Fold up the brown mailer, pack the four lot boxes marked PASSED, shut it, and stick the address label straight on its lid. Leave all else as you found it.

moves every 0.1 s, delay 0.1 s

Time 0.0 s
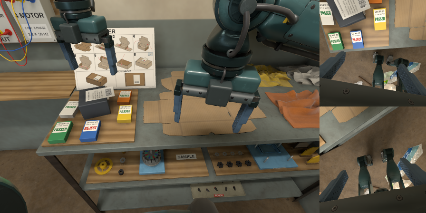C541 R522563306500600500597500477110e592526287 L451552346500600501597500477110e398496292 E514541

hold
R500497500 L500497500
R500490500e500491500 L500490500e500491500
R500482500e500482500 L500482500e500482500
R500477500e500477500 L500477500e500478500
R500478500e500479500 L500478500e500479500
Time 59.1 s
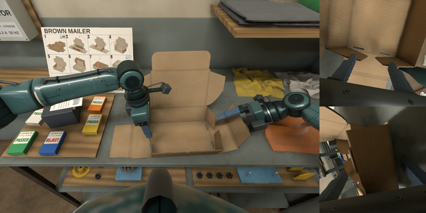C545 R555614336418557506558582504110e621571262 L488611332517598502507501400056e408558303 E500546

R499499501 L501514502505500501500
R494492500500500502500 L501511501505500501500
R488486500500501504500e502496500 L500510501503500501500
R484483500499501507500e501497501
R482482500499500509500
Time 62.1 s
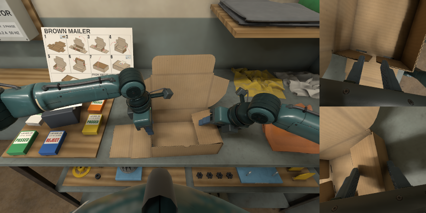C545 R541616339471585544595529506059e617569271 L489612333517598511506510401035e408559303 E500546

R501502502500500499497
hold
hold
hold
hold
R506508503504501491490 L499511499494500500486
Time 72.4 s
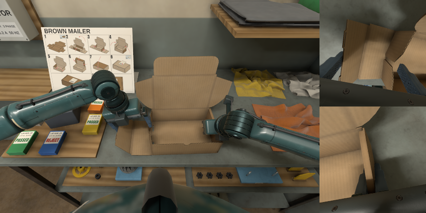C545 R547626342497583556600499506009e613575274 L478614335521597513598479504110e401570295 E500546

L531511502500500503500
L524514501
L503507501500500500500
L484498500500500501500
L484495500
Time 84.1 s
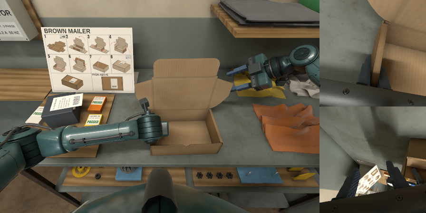C545 R564591372436567538497547412056e614565279 L489625340497583556600500505010e417583295 E500546

hold
hold
hold
R494506496500502500500
R488509490
R489507481500498500500
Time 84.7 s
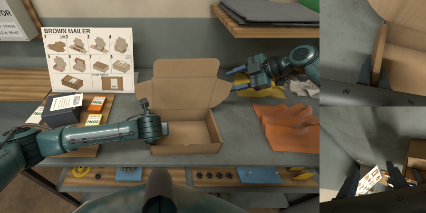C545 R562592371437567540496548412056e615566277 L489625340497583556600500505010e417583295 E500546

R493503474500493500500
R494500472500488500500
R490498473499484501500
R485497475499482501500
R482496476499480500500
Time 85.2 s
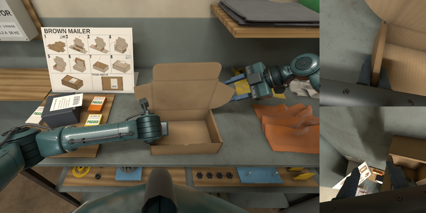C545 R557593357431567527512548413056e619566272 L489625340498583556600499504010e416583295 E500546

R478496481499480500500
R474497486499481500500e489501517
R473499492499482500500
R473500497500484500500
R474502501500490500500
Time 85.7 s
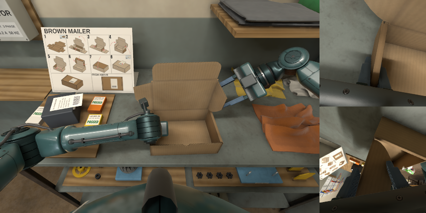C545 R545591349426567501542548423056e612567281 L489625340498583556600500505010e416583295 E500546

R478502503
R485501504
hold
R508500501
R521499499
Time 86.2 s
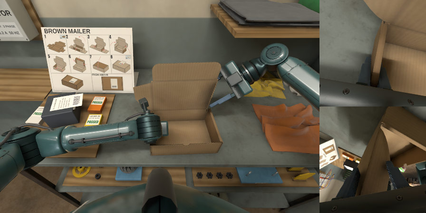C545 R537591349426567497547548426056e609568284 L489625340497583556600500505010e417583295 E500546

R532499497
R536500494
R540502493
R542505490499500501500
R537505483
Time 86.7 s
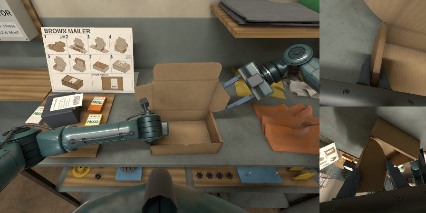C545 R556591346426567497546548425056e617565276 L489625340497583556600500505010e417583295 E500546

R527505474
R508504467e520487468
R491503467
R489502479
hold
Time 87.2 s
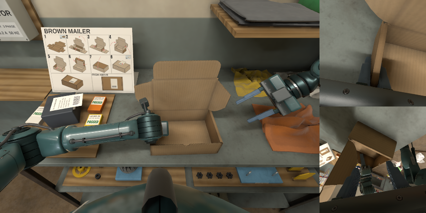C545 R562593331426567497546548425056e625560261 L489625340497583556600500505010e417583295 E500546

hold
R500501501500500500500
hold
hold
L500501501500500500500
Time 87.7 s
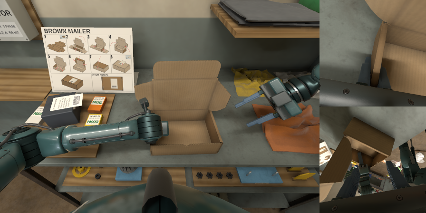C545 R561593330426567497546548425056e626560261 L489625340497583556600500505010e417583295 E500546

hold
R500500501
hold
L500500500500500500500
hold
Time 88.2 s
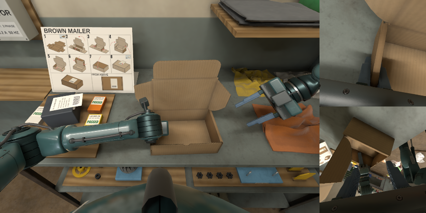C545 R561593330426567497546548425056e625560261 L489625340497583555600500505010e417583295 E500546

hold
hold
L500500500500500500540
L500500500500500500540
L500500500500500500540
L500501500500500500540
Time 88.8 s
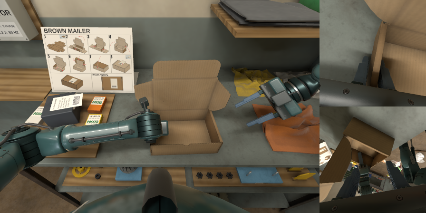C545 R561593330426567497546548425056e625560261 L489625340497584555600500505028e417582295 E500546

L500501500501500500540
L500501500501500500533
hold
hold
hold
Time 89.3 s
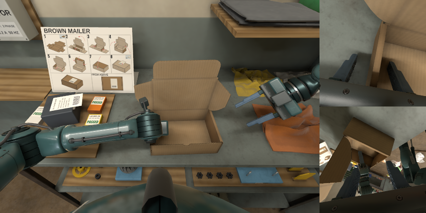C545 R561593330426567497546548425056e625560261 L489625340497583555600500505070e416582295 E500546

hold
hold
L500492496501499500500
L499479490499499500500
L500467486497501500500
L499461484496502500500
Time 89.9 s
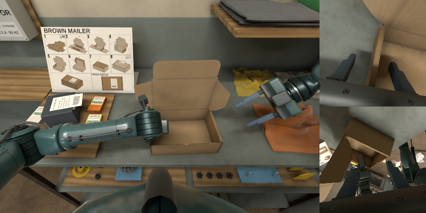C545 R561593330426567497546548425056e625560261 L489617336497584554600500505070e416581296 E500546

L487463487495501500500
L468470491495501500500e471483498
L451478497494501500500
L442485501493500500500
L439490503492500500500
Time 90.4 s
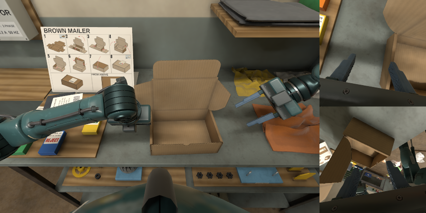C545 R561593330426567497546548425056e626560261 L470602332499589545600500503070e400572292 E500546

L439493505490500500500
L439496506489500500500
L439500507489501500500
L444511506491501500500
L453524505495500500500e477490471
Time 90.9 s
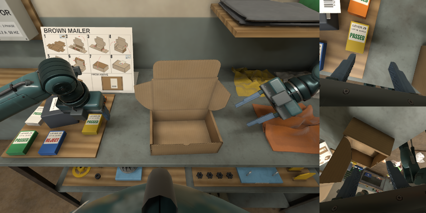C545 R561593330426567497546548425056e626560261 L438601335500596527600500502070e379564275 E500546

L469524503
L487512501
hold
L500500500
hold
hold
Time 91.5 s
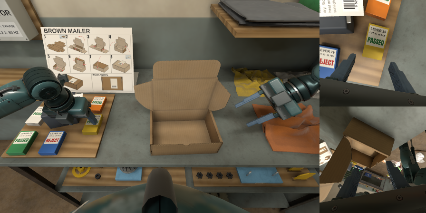C545 R561593330426567497546548425056e625560261 L429608335499597526600500502070e375562270 E500546

L501512512
L501524522
L501529523500501500500
L500526518
L500524512
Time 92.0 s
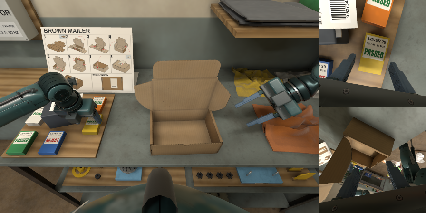C546 R561593330426567497546548425056e625560261 L430619344500597526600500501070e379568274 E500546

L500521508
L500513504
hold
hold
hold
hold
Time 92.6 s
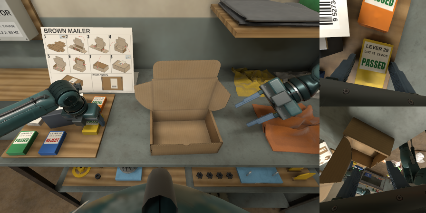C545 R561593330426567497546548425056e625560261 L430625346499597526600500501070e381570274 E500546

hold
L500499500
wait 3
L500500500500500500497
hold
L500500500500500500497
hold
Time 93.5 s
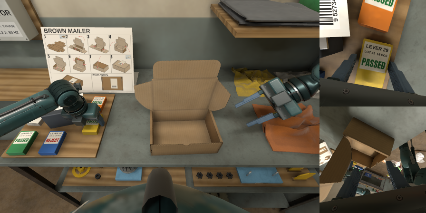C545 R561593330426567497546548425056e625560261 L430624346500597526600500501065e381570274 E500546

L500500500500500500497
hold
L500500500500500500497
hold
L500500500500500500497
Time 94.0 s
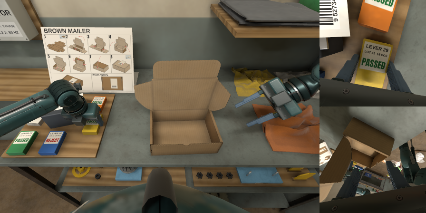C545 R561593330426567497546548425056e625560261 L430624346500597526600500501058e381570274 E500546

hold
L499500500500500500497
hold
L500489499
L500470495
L500453495
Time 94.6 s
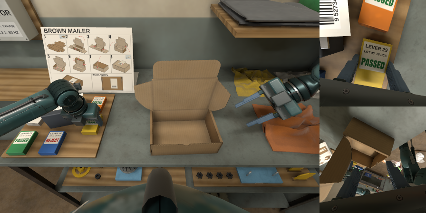C546 R561593330426567497546548425056e626560261 L430621346500597526600500501056e380568274 E500546

L500444496
L511448495
L529463489e509491518
L545482484499499500500
L554497482
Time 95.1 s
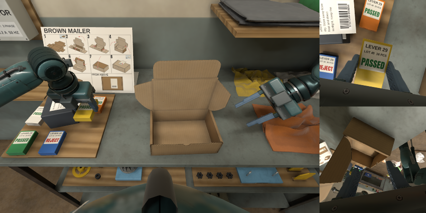C545 R561593330426567497546548425056e626560261 L438597341500596526600500502055e383562281 E500546

L559506482500499500500
L561508483
L561507487e542509529
L560506492e544498530
L559504497e547496527
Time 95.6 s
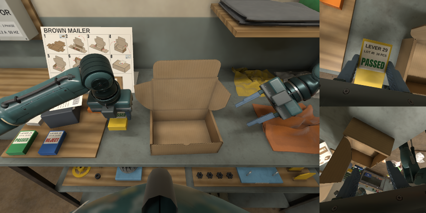C546 R561592330426567497546548425056e625560261 L470600333499597526600500503055e404567297 E500546

L559503501e552500523
L559503503e554502518
L559503503500499499500e555500514
L559503503
L559503504
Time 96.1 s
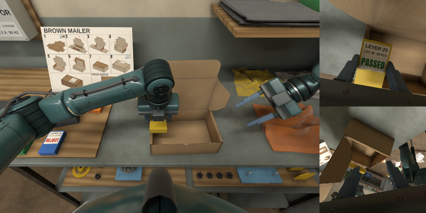C546 R561593330426567497546548425056e625560261 L502603334499597526600500504055e434567307 E500546

L559503505
L559503504
L545502503
L521500502
L504499502
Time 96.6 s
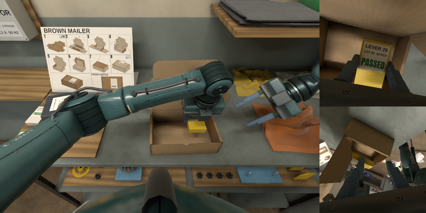C545 R561593330426567497546548425056e625560261 L530604336499597525600500504055e458565306 E500546

hold
hold
L499517501
L499535501500499500500e498513496
L499544501e499516494
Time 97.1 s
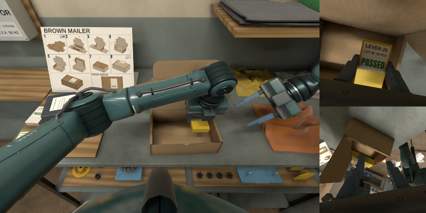C545 R561593330426567497546548425056e625560261 L530609336499597526600500504055e457568305 E500546

L499542500e500517493
L499533499
L500522499
L500510500
hold
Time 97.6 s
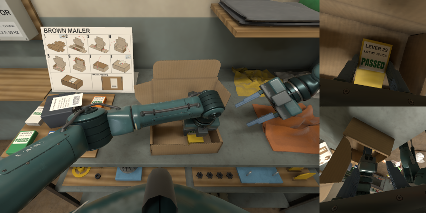C545 R561593330426567497546548425056e626560261 L530627337499597526600500505056e458574302 E500546

L500503499500500500500
hold
L500500500
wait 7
L500499500500500500515
L500500500
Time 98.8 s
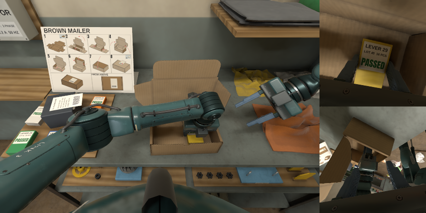C545 R561593330426567497546548425056e625560261 L530626337499597526600500505056e458574302 E500546

hold
hold
hold
L500487496
L500466490
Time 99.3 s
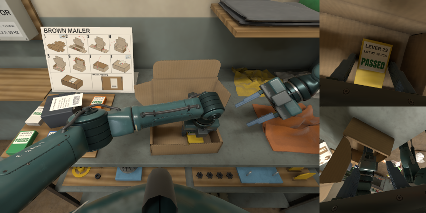C545 R561593330426567497546548425056e625560261 L530626336499597526600500505070e457573303 E500546

L497452487
L491449487
L474461491e476487510
L452480497e454494509
L437493501e438491507
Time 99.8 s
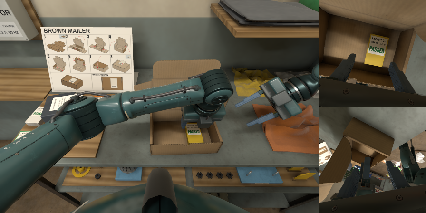C545 R561593330426567497546548425056e625560261 L522604331499596527600499505070e445567307 E500546

L433496501e434493500
L434496501e437496493
L434498501
L433498501
L433498500
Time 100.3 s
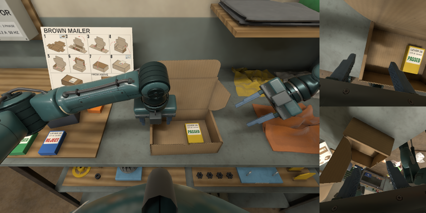C546 R561593330426567497546548425056e625560261 L487601331499596527600499505070e411565302 E500546

L436499498
L439501496
L442502493e451489463
L443503492499499500500
L444504491
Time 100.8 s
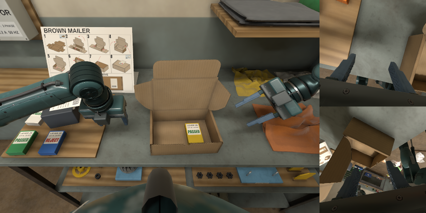C546 R561593330426567497546548425056e625560261 L453601329499596527600499505070e383560282 E500546

L445504490
L445504490
L445504490
L445504490
L445504490
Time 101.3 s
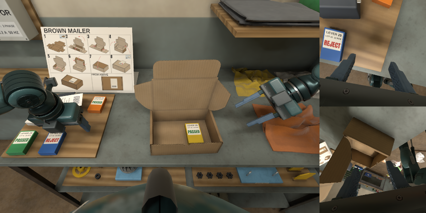C545 R561593330426567497546548425056e626560261 L423604323499597526600499505070e366550256 E500546

L444504490
L445504490
L444504490
L444504490500499500500
L445504491
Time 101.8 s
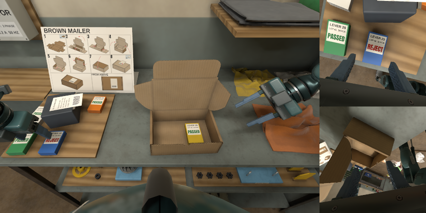C545 R561593330426567497546548425056e625560261 L392606317499597526600499505070e363537234 E500546

L445504490
L459502493
L481501497
L497501499500500501500
hold
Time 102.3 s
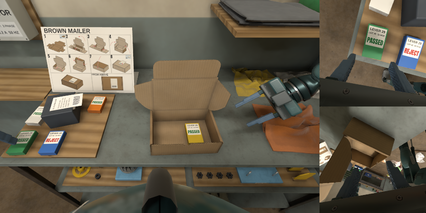C545 R561593330426567497546548425056e626560261 L373607314499597526600499506070e363532228 E500546

L501500500
L500508507
L499520518
L499528523500501500500
L499528521
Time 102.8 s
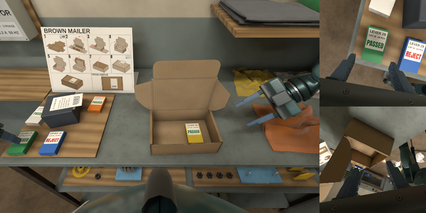C545 R561593330426567497546548425056e625560261 L372613319499597526600500506070e363538235 E500546

L499525515
L499523510
L500517506
L500508502
hold
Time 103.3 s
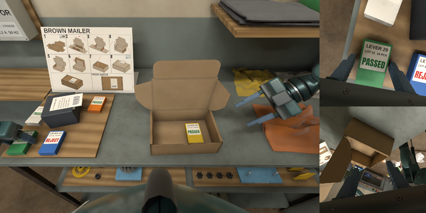C546 R561593330426567497546548425056e626560261 L372625325499597526600500505070e363544241 E500546

hold
L500499500500500500497
hold
L500499500500500500497
L500500500
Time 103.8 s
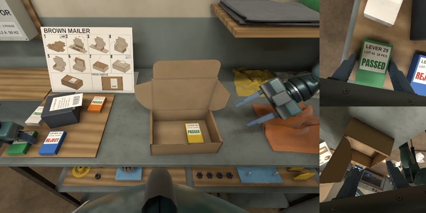C545 R561593330426567497546548425056e625560261 L372625325499597526600500505066e363544241 E500546

L500500500500500500497
hold
L500500500500500500497
hold
L500500500500500500497
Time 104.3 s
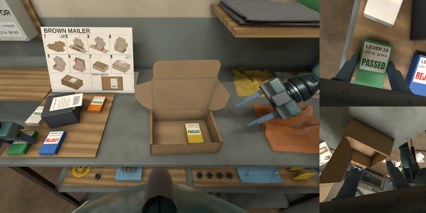C545 R561593330426567497546548425056e625560261 L372625325499597526600500505060e363544241 E500546

hold
L500500500500500500497
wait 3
L500495499
L500476496
L500455495
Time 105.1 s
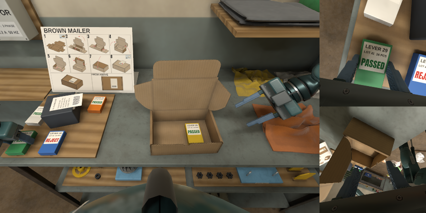C546 R561593330426567497546548425056e626560260 L372621324499597526600500505056e363542239 E500546

L501441495
L507440498
L528457502
L550477504
L564492505
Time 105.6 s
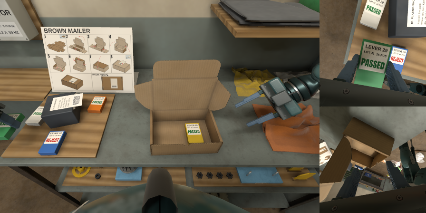C545 R561593330426567497546548425056e626560261 L384596324499597526600500505056e363539237 E500546

L568500506
L569504506e507523541
L568504506
L568503506
L568504506
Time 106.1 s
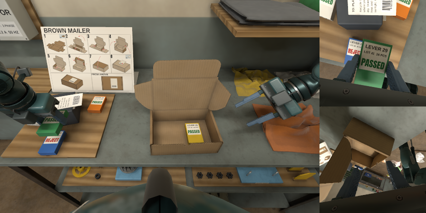C546 R561592330426567497546548425056e625560261 L421598327498597526600500505056e368551260 E500546

L568504506
L569504506500501499500e540521555
L569503506e545517552
L568503506e550514548
L567504505e555512543
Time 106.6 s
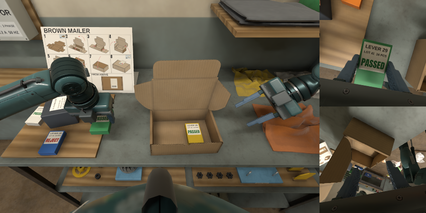C546 R561593330426567497546548425056e626560261 L458600331499597526600500505056e390563289 E500546

L567503505e556510537
L565503504e558507531
L565503504e560504526
L564503504e561502520
L564503505e561500515
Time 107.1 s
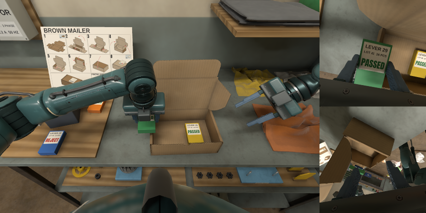C546 R561592330426567497546548425056e625560261 L493602333499597526600500505056e422566305 E500546

L564503505e561497510
L564504505e562495505
L564503505
L558503504
L535501502
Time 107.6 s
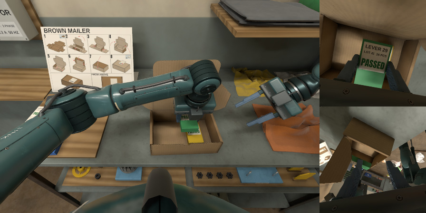C546 R561593330426567497546548425056e625560261 L527604336499597526600500505056e454564307 E500546

hold
hold
hold
L500500500
hold
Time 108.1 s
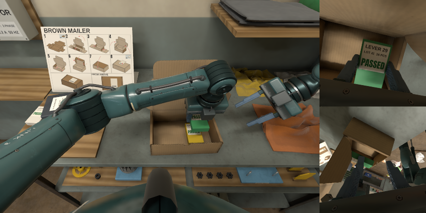C546 R561593330426567497546548425056e625560261 L530604336500597526600499505056e457563307 E500546

L500500500
L500500500500500501500
hold
hold
L500502500
L500515500
